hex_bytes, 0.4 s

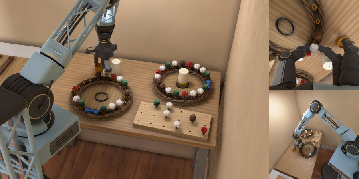R -144 1180 1589, -1 100 0, -30 0 95, 27, tips 0 -27 175, 30 98 176, 0 23 177, -30 95 176. Base. Camera 1271, 1 64 77, 100 -1 0

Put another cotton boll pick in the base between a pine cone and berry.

7FE806835800800800EB68007BE819800800800800861833800800800800800800
